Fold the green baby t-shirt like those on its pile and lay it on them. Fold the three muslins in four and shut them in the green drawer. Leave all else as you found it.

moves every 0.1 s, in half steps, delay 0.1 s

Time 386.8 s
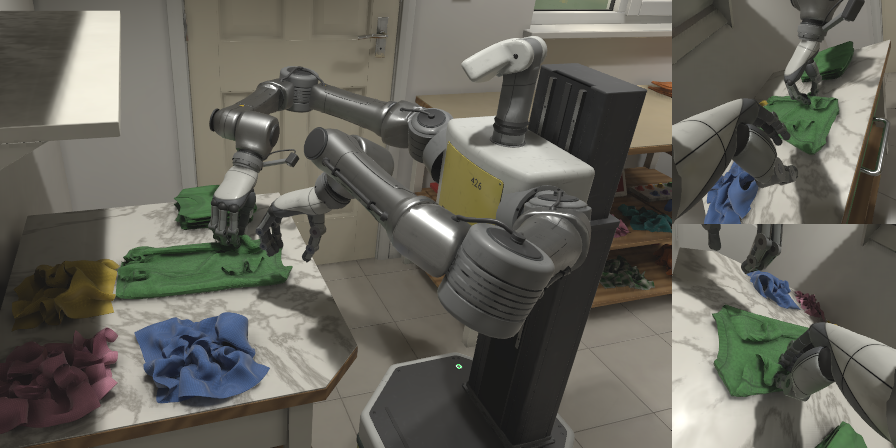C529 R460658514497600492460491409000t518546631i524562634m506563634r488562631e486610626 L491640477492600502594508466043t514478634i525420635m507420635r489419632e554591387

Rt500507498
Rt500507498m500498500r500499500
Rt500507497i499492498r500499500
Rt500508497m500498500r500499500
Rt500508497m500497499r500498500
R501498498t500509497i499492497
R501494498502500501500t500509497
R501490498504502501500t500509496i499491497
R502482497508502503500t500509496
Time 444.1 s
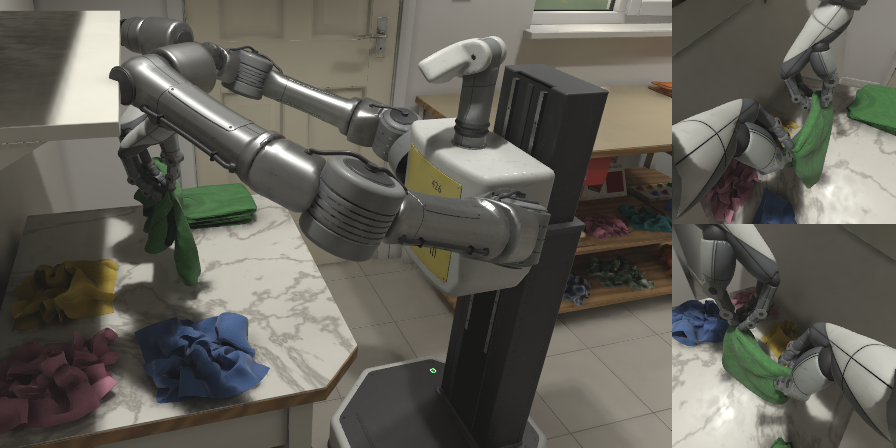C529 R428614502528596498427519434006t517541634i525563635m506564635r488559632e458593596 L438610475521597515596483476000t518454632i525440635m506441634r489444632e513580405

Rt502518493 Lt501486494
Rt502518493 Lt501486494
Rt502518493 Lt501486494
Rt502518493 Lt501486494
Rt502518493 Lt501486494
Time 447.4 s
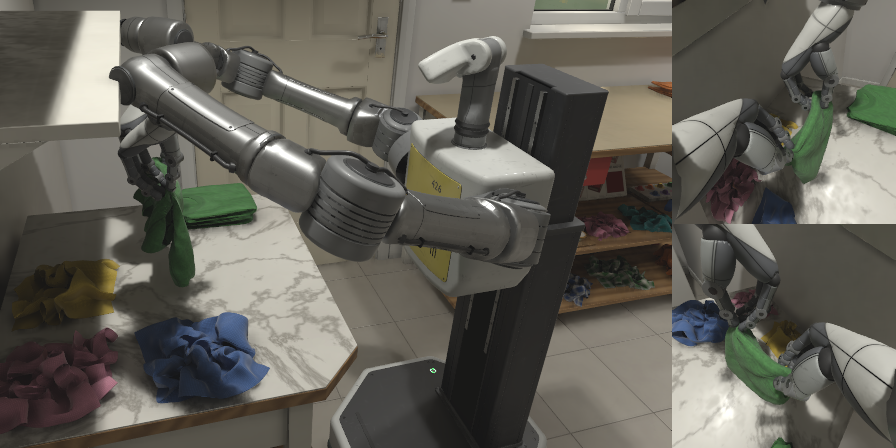C529 R428614502528596498427519434006t517541634i525563635m506564635r488559632e458593596 L438610475520597515596483476000t518454632i525440635m506441634r489444632e513580405

R510496500496500515500t502518493 L509498502496502512500t501486494
R513496503493500522500t502518493 L510496503494502518500t501486494
R512496504491498528500t502518493 L512496501493502522500t501486494
R510498503490498530500t502518493 L512494501493502525500t501486494
R509494502490500530500t502518493 L509492502491502528500t501486494
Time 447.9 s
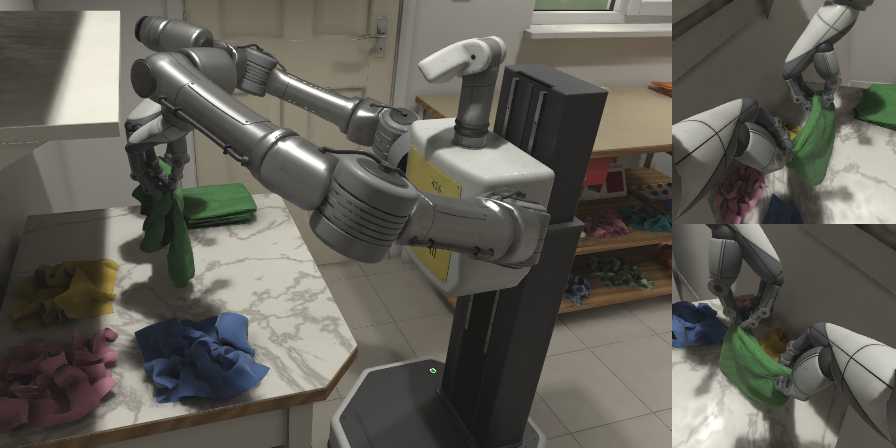C529 R429614502508599492426500433006t517541634i525563635m506564635r488559632e460593603 L439610475504599510597498475000t518454632i525440635m506441634r489444632e518578401

R507490500491500528500t502517493 L506486499491500528500t501486494
R504484501493500525500t502517493 L503480500491498528500t501486494
R503482500494500521500t501517493 L503476500492498524500t501486494
R501482498495500514500t501517494 L501480498494498518500t501486494
R500488500496500509500t501517494 L501486498497498510500t501486494
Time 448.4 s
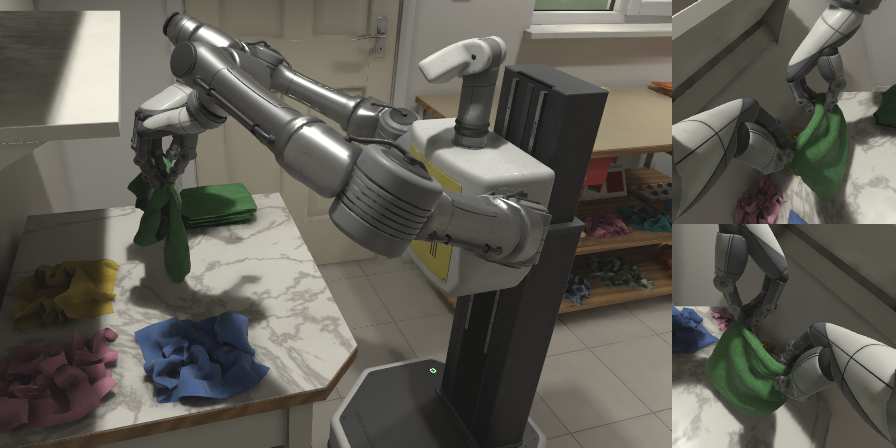C529 R429611502488598486428482434006t517541633i525563635m506564635r488559632e463592608 L438606475483599502595517475000t518453632i525440635m506441634r489444632e522574399

Rt501517494 Lt501486494
Rt501517494 L503496500499500502500t501486494
Rt501517494 Lt501486494
Rt501517493 L503498500t501486494
Rt501517493 Lt501486494
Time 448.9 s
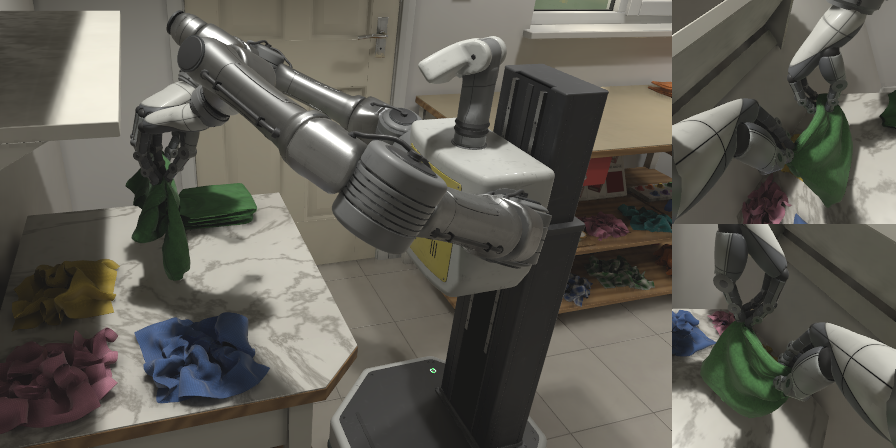C529 R428610502486598484428479434006t517542633i525563635m506564636r488559632e463592609 L438605475480598501595520476000t518453632i525440635m506441634r489444632e523573399

Rt501517493 Lt501486494
Rt501517494 Lt501486494
Rt501517494 Lt501486494 B498495500
Rt501517494 Lt501486494 B494485500
Rt501517494 Lt501486494 B488472500
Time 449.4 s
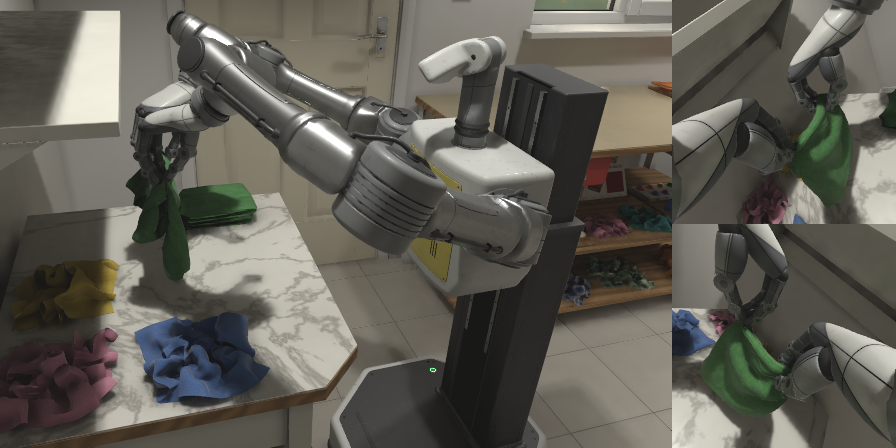C529 R428610502486598485428479434006t517542633i525563635m506564636r488559632e463592610 L438605475480598502595520476000t518453632i525440635m506441634r489444632e523573399

R503496510t501517493 Lt501486494 B483460500
Rt501517493 Lt501486494 B480450500
Rt501517493 Lt501486494 B477444499
Rt501517494 Lt501486494 B475440499
Rt501517494 Lt501486494 B475440499
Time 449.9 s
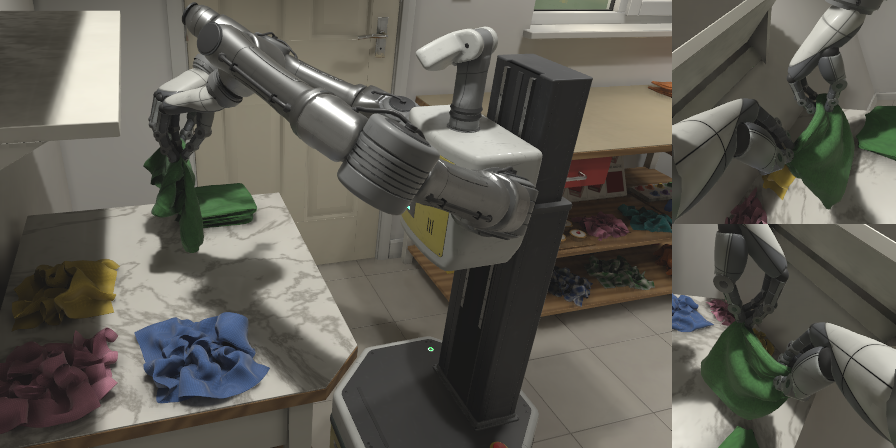C529 R430610532486598485428479434006t517542633i525563635m506564636r488559632e466591639 L440605505480598501595520475000t518453632i525440635m506441634r489444632e525573429

Rt501517494 Lt501486494 B477443500
Rt501517494 Lt501486494 B479449500
Rt501517493 Lt501486494 B482457499
R502498494502500501500t501517493 Lt501486494 B486467499
Rt501517493 Lt501486494 B492480500
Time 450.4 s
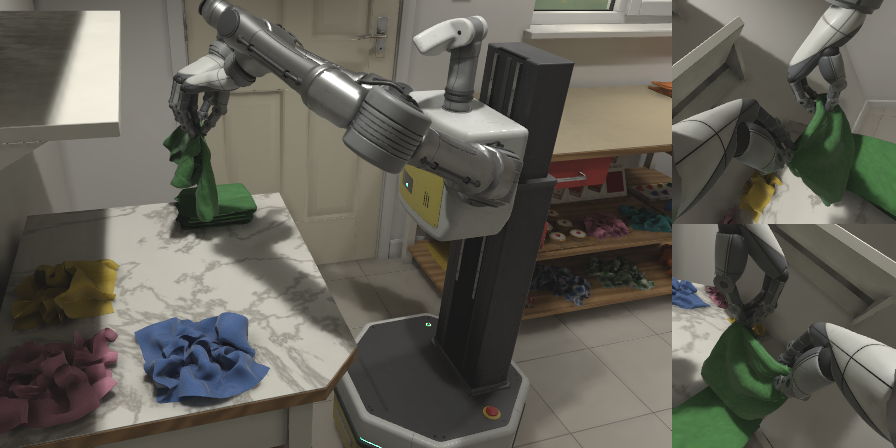C529 R432610558486598484428479434006t517542633i525563635m506564636r488559632e467592663 L442605531480598501595519475000t518453632i525440635m506441634r489444632e527573452

Rt501517494 Lt501486494
Rt501517494 Lt501486494
Rt501517494 Lt501486494
Rt501517494 Lt501486494
Rt501517493 Lt501486494
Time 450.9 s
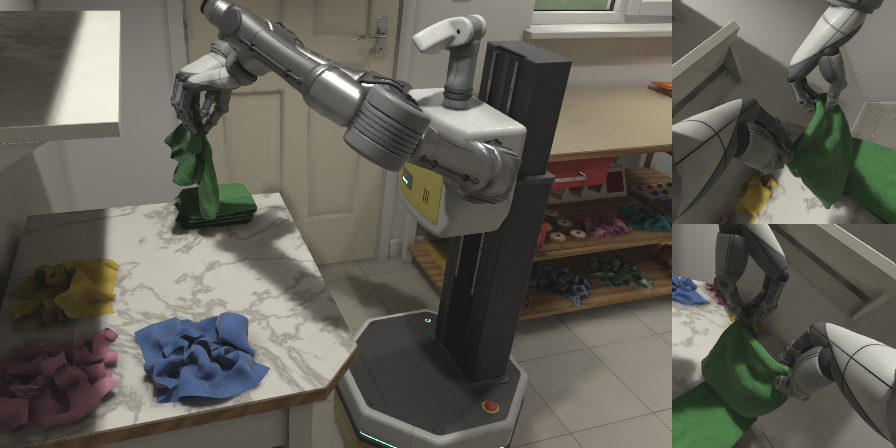C529 R432610560485598485428479434006t517542633i525563635m506564636r488559632e468591668 L442605533480598501595520475000t518453632i525440635m506441634r489444632e527573457

Rt501517493 Lt501486494
Rt501517493 Lt501486494
Rt501517494 Lt501486494
Rt501517494 Lt501486494
Rt501517494 Lt501486494
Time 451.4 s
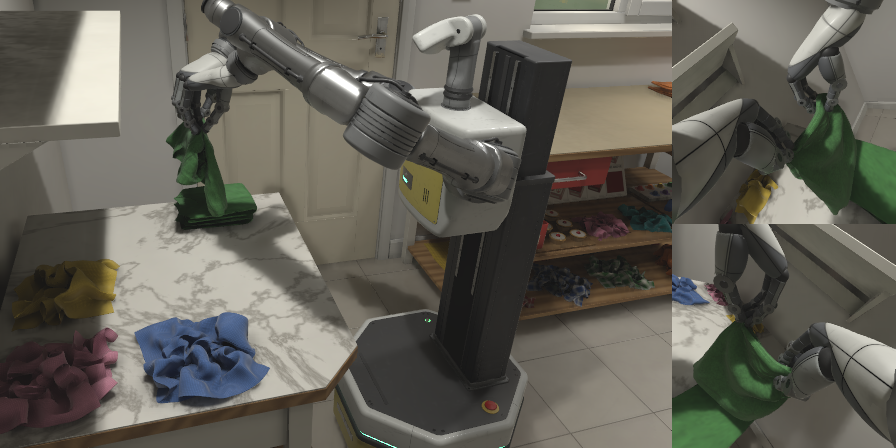C529 R432610561485598485428479434006t517542633i525563635m506564636r488559632e468591668 L442605534480598501595520475000t518453632i525440635m506441634r489444632e527573457

Rt501517493 Lt501486494
Rt501517493 Lt501486494
Rt501517493 Lt501486494
Rt501517494 Lt501486494
Rt501517494 Lt501486494
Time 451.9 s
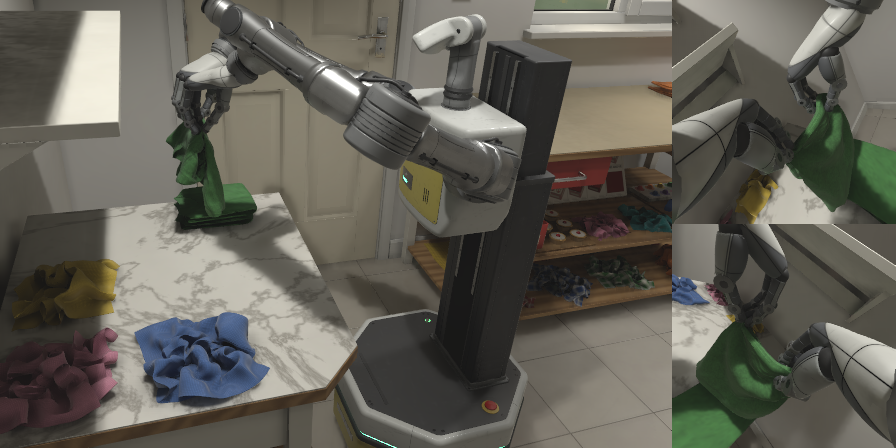C529 R432610561485598485428479434006t517542633i525563635m506564636r488559632e468591668 L442605534480598501595520475000t518453632i525440635m506441634r489444632e527573457

Rt501517494 Lt501486494
Rt501517494 Lt501486494
Rt501517493 Lt501486494
Rt501517493 Lt501486494
Rt501517493 Lt501486494
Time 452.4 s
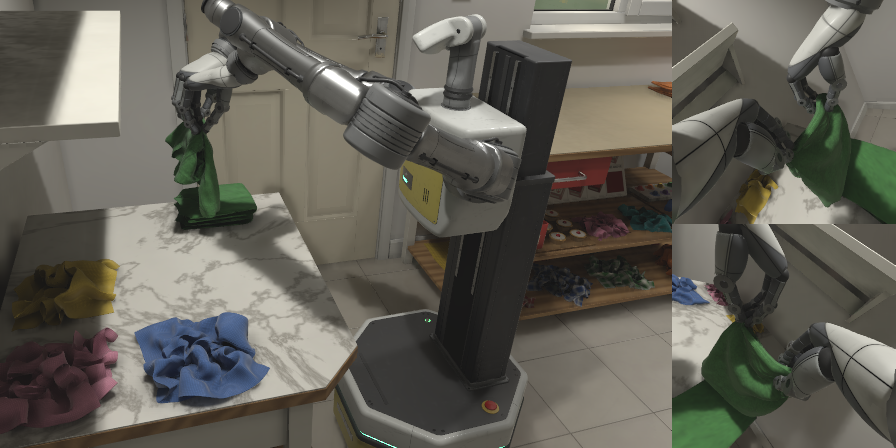C529 R432610561485598485428479434006t517542633i525563635m506564636r488559632e468591668 L442605534480598501595520475000t518453632i525440635m506441634r489444632e527573457

Rt501517494 Lt501486494
Rt501517494 Lt501486494
Rt501517494 Lt501486494
Rt501517493 Lt501486494
Rt501517493 Lt501486494
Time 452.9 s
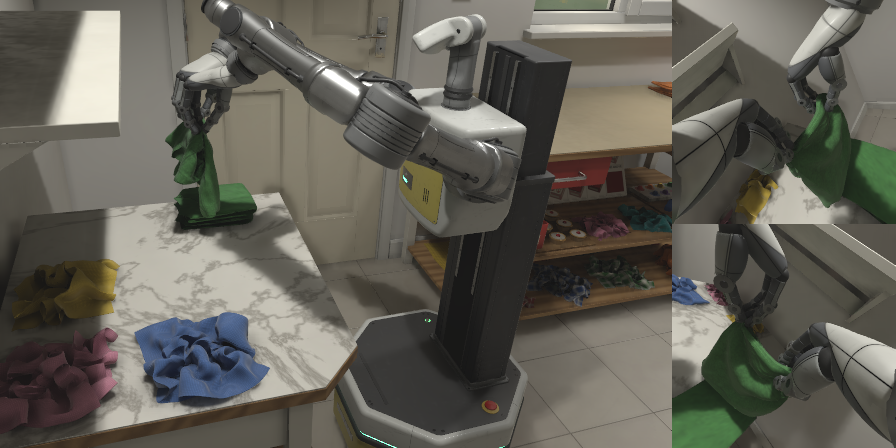C529 R432610561485598485428479434006t517542633i525563635m506564636r488559632e468591668 L442605534480598501595520475000t518453632i525440635m506441634r489444632e527573457

Rt501517493 Lt501486494
Rt501517494 Lt501486494
Rt501517494 Lt501486494
Rt501517494 Lt501486494
Rt501517494 Lt501486494
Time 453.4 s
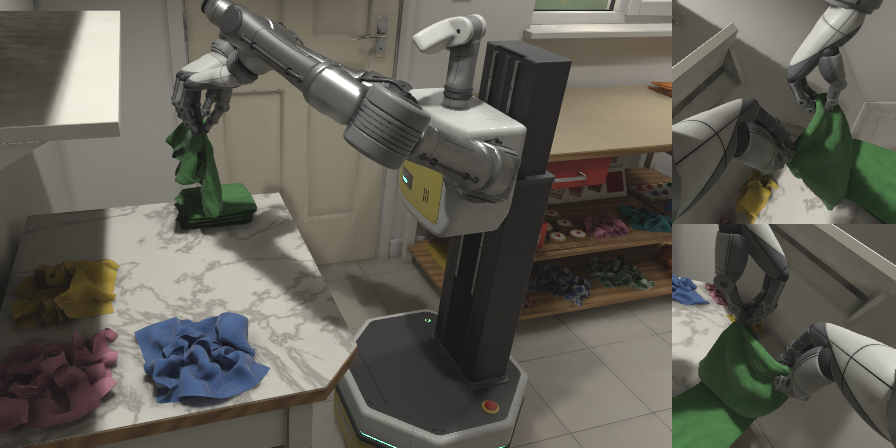C529 R432610561485598485428479434006t517542633i525563635m506564636r488559632e468591668 L442605534480598501595520475000t518453632i525440635m506441634r489444632e527573457

Rt501517493 Lt501486494
Rt501517493 Lt501486494
Rt501517493 Lt501486494
Rt501517494 Lt501486494
Rt501517494 Lt501486494
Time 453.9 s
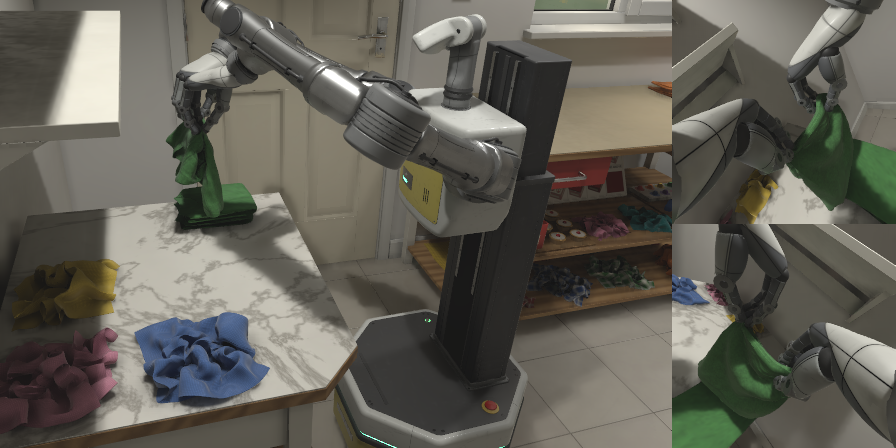C529 R432610561485598485428479434006t517542633i525563635m506564636r488559632e468591668 L442605534480598501595520475000t518453632i525440635m506441634r489444632e527573457

R501498498t501517494 L498498499t501486494
R497498498t501517493 L492498497t501486494
R491498496t501517493 L483498492t501486494
R482500494t501517493 L473498489t501486494
R478500493t501517494 L464500488502500501500t501486494
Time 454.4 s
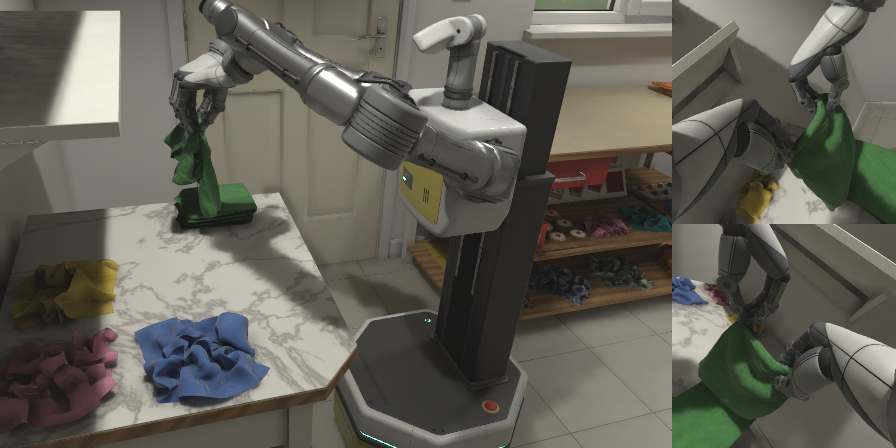C529 R431610560485598485428479434006t517542633i525563635m506564636r488559632e467592667 L439605533480598501595519475000t518453632i525440635m506441634r489444632e527573458

R474500491t501517494 L459500488t501486494
R477500490500500503500t501517494 L460500487503500500500t501486494
R482500491t501517494 L464500488t501486494
R485500493t501517493 L472500491503500502500t501486494
R488500496t501517493 L476500492t501486494
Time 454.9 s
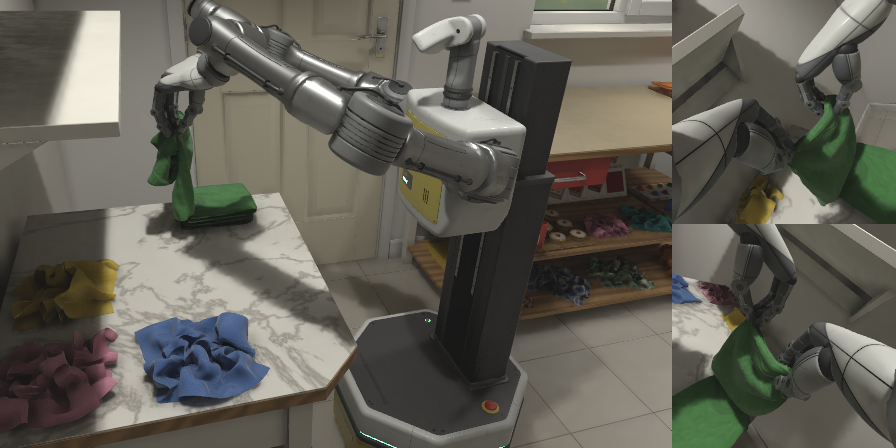C529 R424611558485598485428479434006t517542633i525563635m506564636r488559632e466593664 L429605530481598503595519475000t518453632i525440635m506441634r489444632e522577460

R491500496499500502500t501517493 L482502491t501486494
R495502496t501517494 L486502495502500501500t501486494
R497504498500500503500t501517494 L492502497t501486495
R500504500t501517494 L497504498502500501500t501486495
R504508501499500502500t501517494 L504510501t501486494
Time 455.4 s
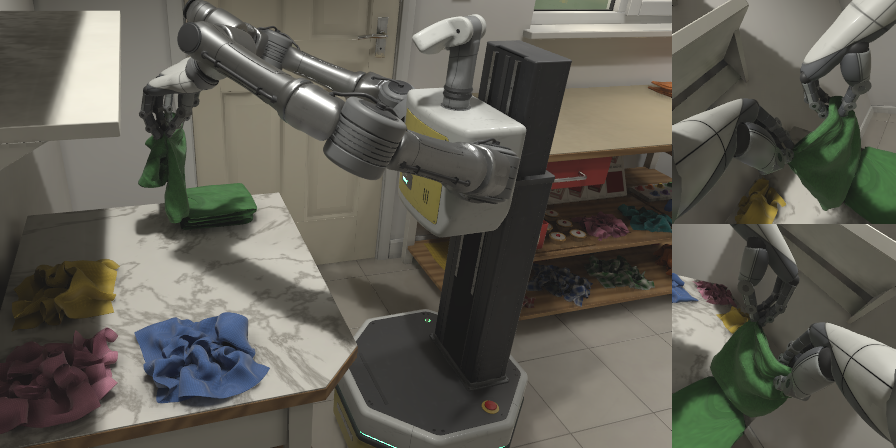C529 R422612557483597485428478434006t517542633i525563635m506564636r488559632e465594663 L424606529480598505595521476000t518453633i525439635m506441634r489444632e520579461

R510516503498500503500t501517493 L512518501t501486494m500505498r500501500
R515522504496498505500t501517493 L518522503t501486494
R518524506t501517493 L521526506t501486494
R521522506498500503500t501517494 L522526507t501486494
R521520506496500505500t501517494 L524522505502500501500t501486494
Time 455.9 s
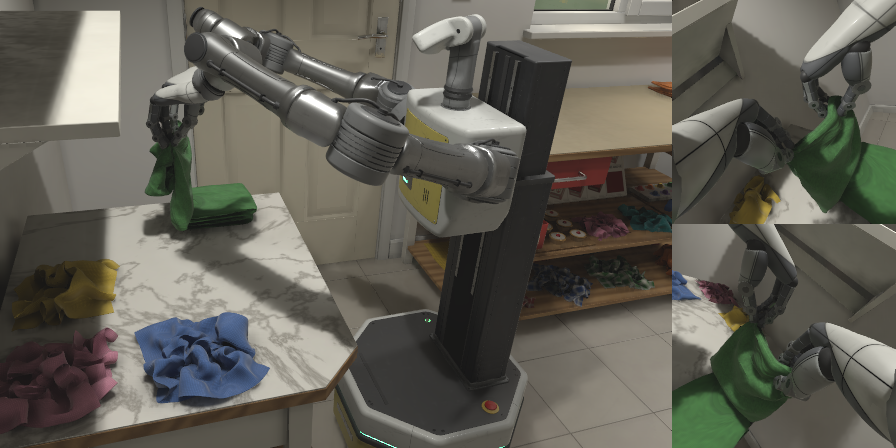C529 R424617558481597483429475434006t517542633i525563635m506564636r488559632e466596666 L427612530479598505595521476000t518453633i525439635m507441634r489445632e521581459

R521518506t501517494 L526518505t501486494
R521516509496500502500t501517494 L528516506t501486494
R523514510496500502500t501517494 L527516508t501486494
R526514509498500503500t501517494i498488496 L527516508500502503500t501486494
R524514508498500503500t501517494r500499500 L528514506t501486494
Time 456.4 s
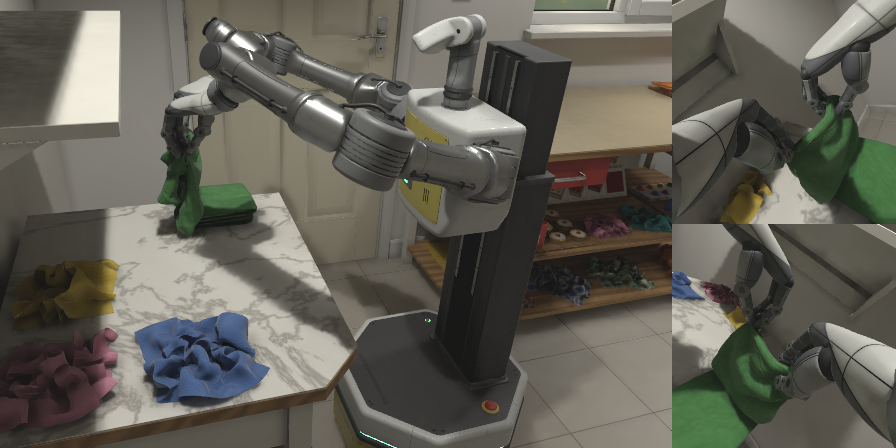C529 R430622561478595480430470435006t517542633i525564636m506564636r488559632e468598672 L434617532478597505594523476000t518453633i525439635m507441634r489445632e524582455

R524514508498500503500t501517494m500492497 L530514507t501486494
R524514508498500503500t501517493r500498499 L528514509t501486494
R524516508498500503500t501517493i498487495 L528516509502502501500t501486494
R522516507498500503500t501517493 L528516506t501486494
R522516507496500505500t501517493 L526518505500500503500t501486494e508500493
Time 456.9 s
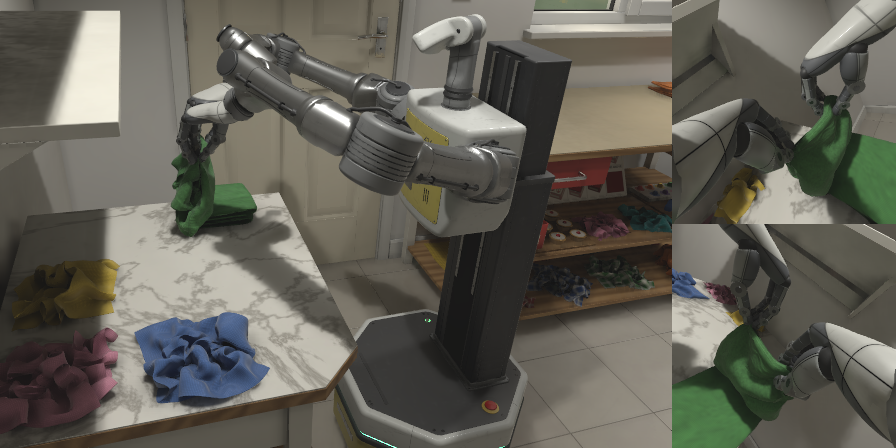C529 R435626562475594477431467436006t517542633i525564636m507565636r488558631e470599676 L440621534477597506594524475000t518453632i525439635m507441634r489445632e526582453

R522516507t501517493 L525518507500500503500t501486494
R522516507496500502500t501517494 L527518508t501486494
R521516506495500504500t501517494 L525520507t501486494
R521518506t501517494 L525520507500502503500t501486494
R521518506498500503500t501517493 L525520507t501486494
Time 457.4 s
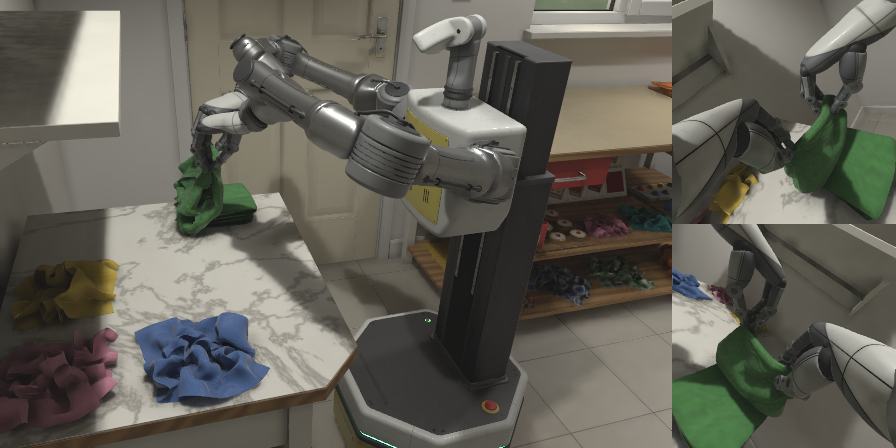C529 R440631564472592474432462437006t517542633i526563636m507565636r488558631e472601680 L446627536475597507593526475000t518453632i525439635m507441634r489445632e528582451

R521518506496500505500t501517493 L525520507t501486494
R521518506t501517493 L524518505502500501500t501486494
R520518507498500503500t501517493 L524520508500502503500t501486494
R519518505496500505500t501517494 L524520505500502503500t501486494
R519520505496500505500t501517494 L524520505t501486494
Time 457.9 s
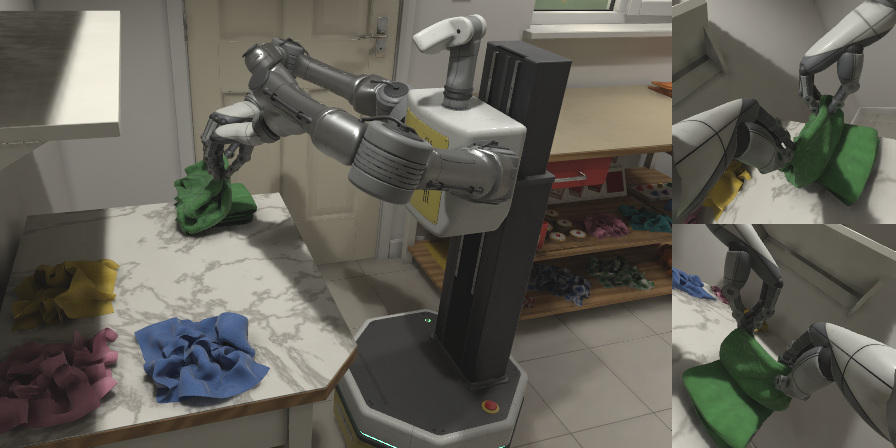C529 R445636566469590471434457439005t517542633i526563636m507565636r488558631e473604683 L452633538472596508592529473000t518453632i525439635m507441634r489445632e529584449

R519520505496500505500t501517494 L525520507500500503500t501486494
R518518506496500505500t501517493 L524520505t501486494
R520520507496500505500t501517493 L524522505500502503500t501486494
R519518505496500505500t501517493 L524522505502502504500t501486494
R519520505496500505500t501517494 L524522505t501486494
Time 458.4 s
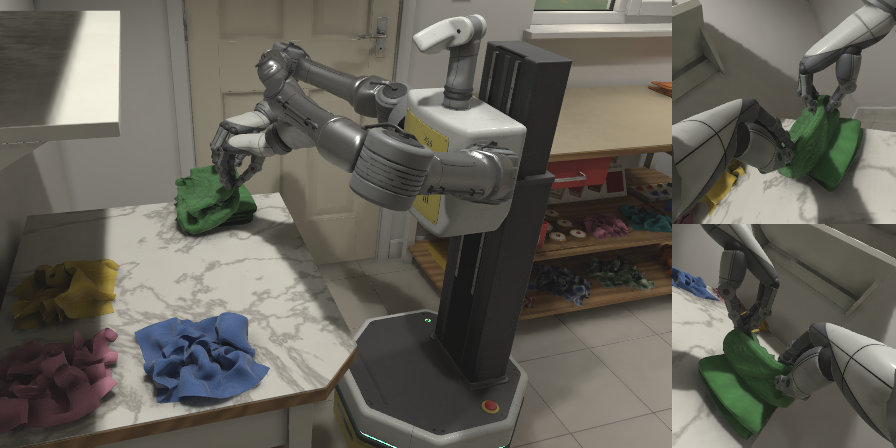C529 R449642567465588468435453440005t517542633i526564636m507565636r488558631e475608686 L458639540470595509591531473000t518453632i525439635m507441634r489445632e529587448

R519520505495500506500t501517494 L524522505500500503500t501486494
R516518505495500506500t501517494 L521520506500502503500t501486494
R515516504t501517493 L520518507500502503500t501486494
R513512503496500502500t501517493 L515514504t501486494
R509508502t501517493 L512508501t501486494
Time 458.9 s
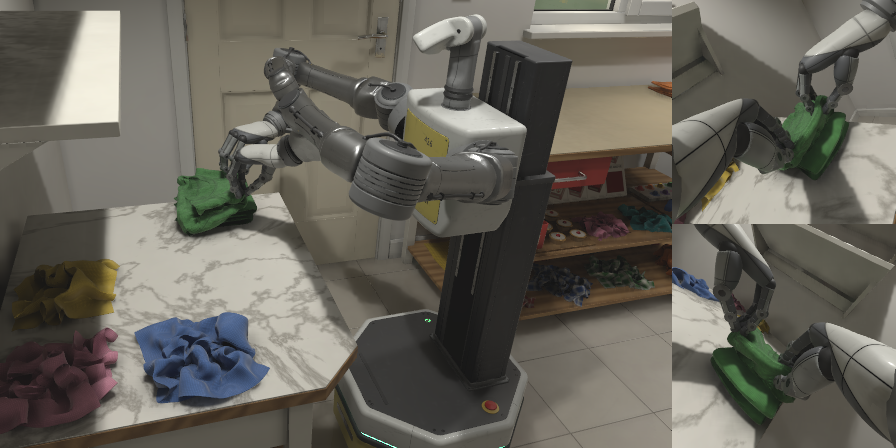C529 R452646568462586465437448442005t517542633i526564636m507565636r488558631e475611687 L462643541468594510590534472000t518453632i525439635m507441634r489445632e529589447

R506504502499500502500t501517493 L507504500502500501500t501486494
Rt501517494 Lt501486494
Rt501517494 Lt501486494
Rt501517494 Lt501486494
Rt501517493 Lt501486494
R504498498t501517493 L504498498t501486494
R505498496499500502500t501517493 L507498498499500502500t501486494
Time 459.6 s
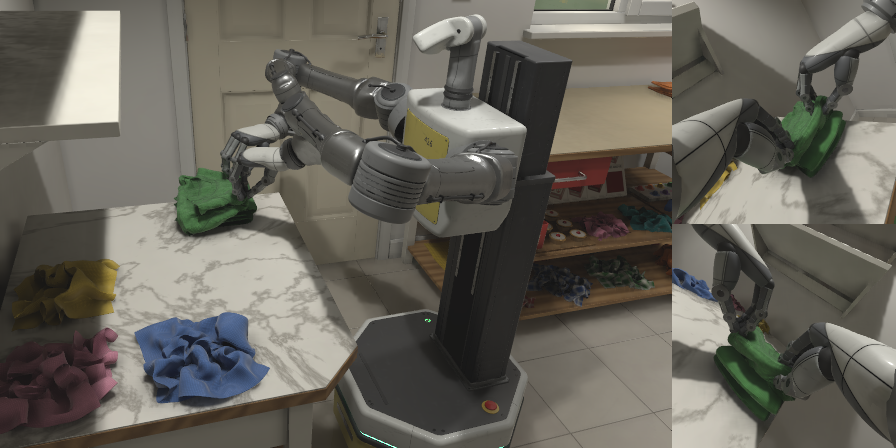C529 R453647568461585464438447442005t517542633i526564636m507565636r488558631e476613688 L463644541467594510590534472000t518453632i525439635m507441634r489445632e529590447

R510500493t501517493 L512500497500500503500t501486494
R516500492498498503500t501517493 L519504495502500504500t501486494
R519502492496498505500t501517494 L520508493501500506500t501486494
R518504493496500505500t501517494e493510492 L516512495501500506500t501486494
R511508499496500505500t501517494e496514495 L513516500501500506500t501486494
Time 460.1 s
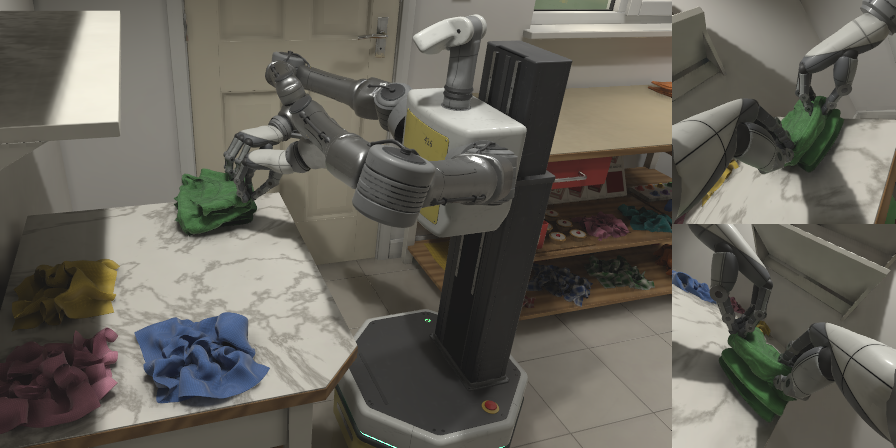C529 R455647567460584462439445443005t517542633i526564636m507565636r488558631e475614687 L466645540465593511589537473000t518453632i525439635m507441634r489445632e531591445

R507514500496500505500t501517493e500526503 L509518502501500506500t501486494
R506514502t501517493e502538504 L506518502t501486494
R503512502498500503500t501517493e502536507 L503514502500500503500t501486494
Rt501517493e502532507 Lt501486494
Rt501516494 L503502500t501486494
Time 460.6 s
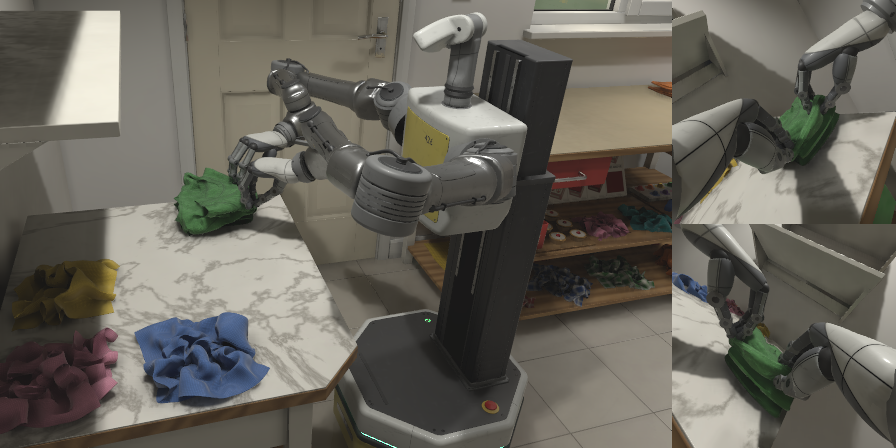C529 R456650567457581460441441445005t517543633i526564636m507565636r488558631e475620687 L467650540461591511587540473000t518453633i525439635m507441634r489445632e530595444

Rt501516494 Lt501486494
Rt501516494 Lt501486494
Rt501516494 Lt501486494
Rt501516494 Lt501486494
Rt501516494 L500500500t501486494
Rt501516494 Lt501486494
Rt501516494 Lt501486494
Rt501516494 Lt501486494
Rt501516494 Lt501486494
Rt501516494 Lt501486494
Rt501516494 Lt501486494
Rt501516494 Lt501486494
R503504500501500498500t501514495i498488496 Lt501487494
Rt501511496i498489497m500493497 Lt500491497i498508498m499503499r500499500
R503504500502500497500t501510497i498490497 L503500500t499501500i499502499m500499500r500495500
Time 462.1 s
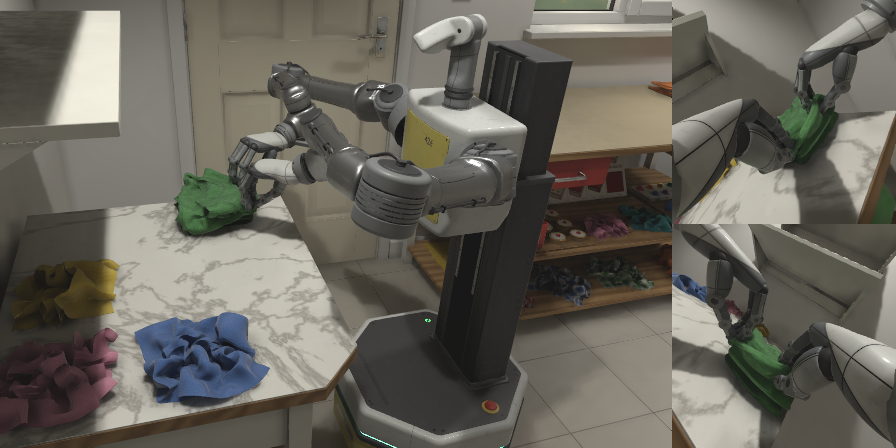C529 R457650567457581460441441445005t517543633i526564636m507565636r488558631e475622687 L467650540461591511587541473000t518453632i525440635m507441634r489445632e530596444

R503504502t500506498i498492497m500494497r500501500 Lt498508502i500498501m500496501r500492500
R505504504504500495500t499499500i499496498m499497498r500504500 L506500499i500498500m500497501r500494500
R508504503t499492501i499502499m499502499r500509500 L506498499t498510501i500494500m500493501r500494500
R508504503504500495500t499493501i500499499m499499499r501506500 L506498499503500500500t499503500i500498500m500497500r500499500
R506504505t498489501i500502499m500501499r501507500 L506498499t499504500i500496500m500495500r500496500
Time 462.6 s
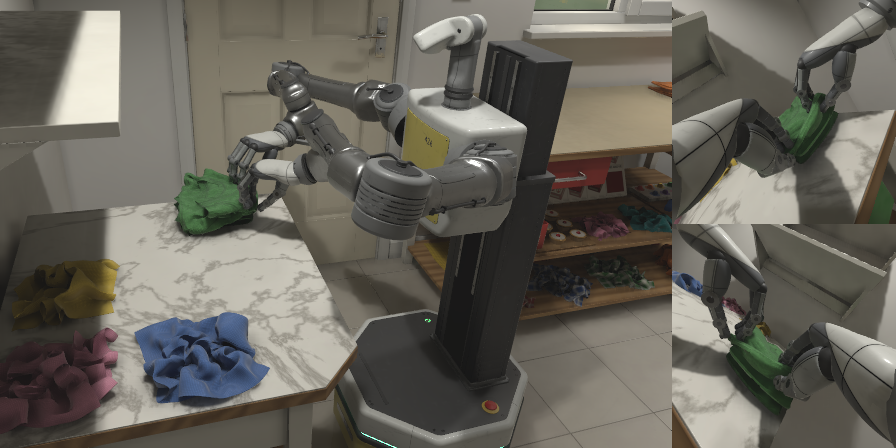C529 R457650567458582461440443444008t517542633i525567636m506567636r488564631e475621687 L468650540461591511587541473011t516463634i525436635m506436635r489436631e530596444

R506504505504500495500t498488502r500503500 L507498498t500501500i500499500m500499500r500498500
R506504505t497483502i499504499m500504499r500505500 L507498498t499505500i500496500m500496500r500495500e503492502
R506504505504500495500t497482503i499502500m500503500r500502500 L508498499t500502500i500499500m500499500r500498500e504494498
R508502506504500495500t496477503i499506500m500506500r500505500 L508498499498500499500t499504500i500496500m500496500r500496500
R508502506505500494500t496476503i500504500r500503500 L507496498500500497500t500501500i500498500m500498500r500499500
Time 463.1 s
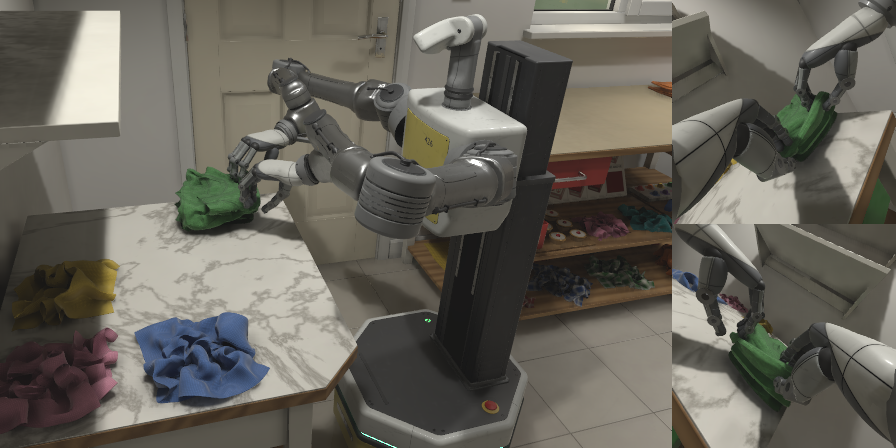C529 R458650568461584463439446442015t517540631i524571635m506571635r489570631e475619687 L469650540461591512587541473018t516467634i525432635m507433635r489432631e531595444

R508498506509502492500t495471503i500507500m500508500r500506500 L506492499499500494500t499504500i500495500m500495500r500495500
R506486505510500490500t499493500i501502500m500504500r500503500 L507484500497500490500t500501500i500499500m500498500r500499500
R508472503510500490500t501504499i500503500m500504500r500505500 L511478499496500489500t499505500i500496500m500496500r500496500
R506468505509500489500m500501500 L510472497497500490500t500502500i500499500m500499500r500499500
R504466505511502486500t501505500 L508468493497498488500t499504500i500496500m500496500r500496500
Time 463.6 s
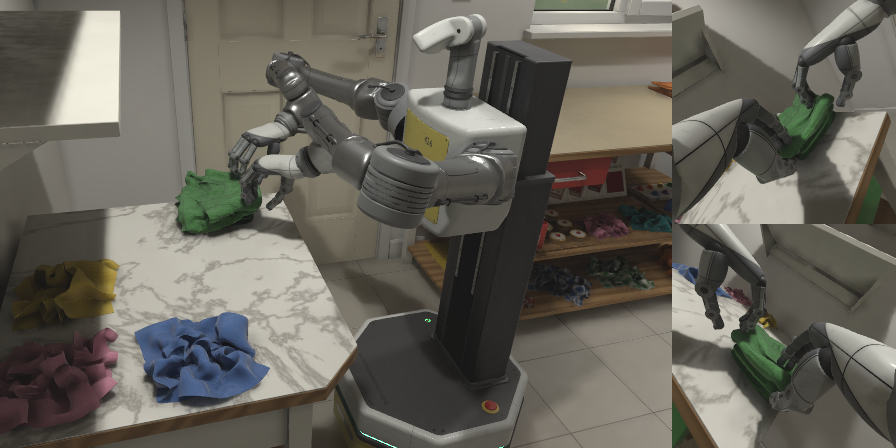C529 R460647570468590470434457439042t514520634i525578635m506579635r489578631e474613686 L471646539468594510590533473029t515472634i525427635m507427635r489427631e533589444

R495464506516504482500 L504466488495496484500
R486458512520506477500 L499462479495494481500
R479456521522508474500 L496456469494492478500
R475454526521508476500 L497454465494492478500
R475458526519508479500 L498456466495492481500
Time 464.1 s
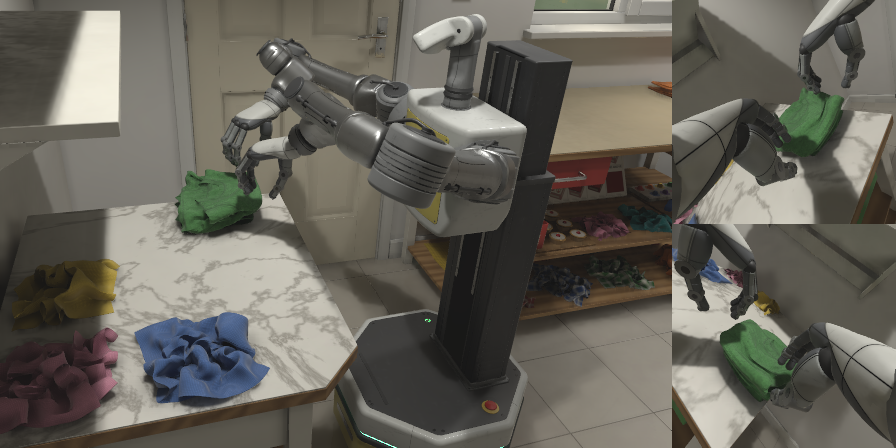C529 R457638574484598485425479437040t514523634i524578635m506579635r489579631e474604684 L471637534483598505596518476033t515474634i525425635m507424635r489424631e536583445

R481468518514506485500 L499468472497494488500
R489480511509502492500 L499480482499498492500
R494490505 L500490490
R499496502501500498500
hold
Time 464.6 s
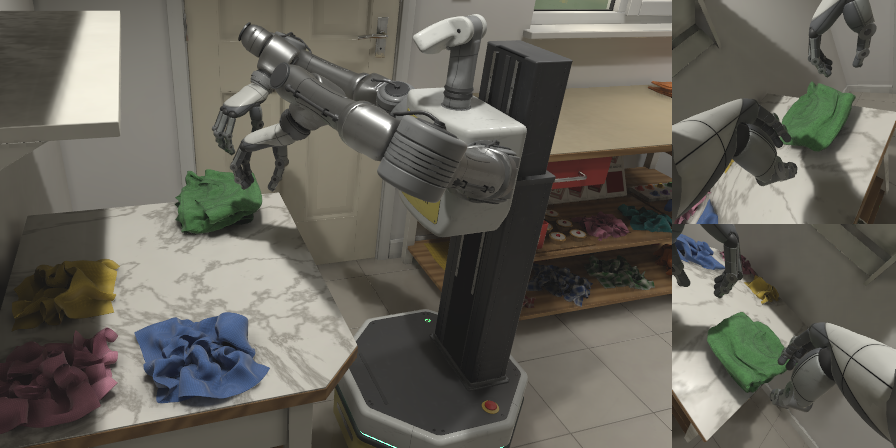C529 R454632578494600494422492438040t514523634i524578635m506579635r489579631e474600683 L471632529492600502597508479033t515474634i525425635m507424635r489424631e539579444

R503498500
Lt500501500i500499500r500499500
L497500500500502503500
L490504497502504507500t500502500m500499500r500499500
L478510493503510512500t500502500i500498500m500498500r500498500
L470514490505516516500e510528480
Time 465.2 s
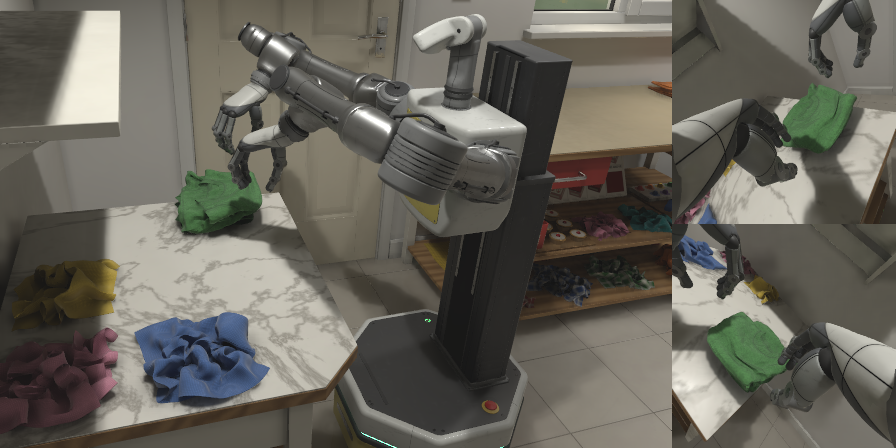C529 R454632578494600494422492438040t514523634i524578635m506579635r489579631e474600682 L469632529489599504597512477035t514475634i525424635m507424635r489423632e539580443

L463518489509520522500t499503500i500496500m500496500r500496500
L460522490509522524500t500502500i500499500m500499500r500499500
L461524488511524526500t499504500i500496500m500496500r500496500
L466524489511524526500t500502500i500499500m500499500r500499500
L473526492509522524500t499504500i500496500m500496500r500496500
